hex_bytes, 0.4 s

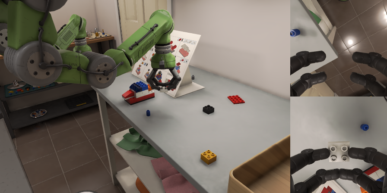R 52 371 818, 0 100 -2, -99 0 10, 25, tips 18 -19 131, 18 21 131, -18 6 130, -18 -5 130. L -349 393 1159, 0 100 0, -100 0 4, 37, tips 18 26 130, 18 -26 131, -18 -26 130, -18 26 131. Base. Camera 469, -3 44 90, 100 7 0

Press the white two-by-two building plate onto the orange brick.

4C39957D27DF818D19EBC8008008008008008008008008008008008007FD804802800800800B60800800800800800800800800800800800800800800800
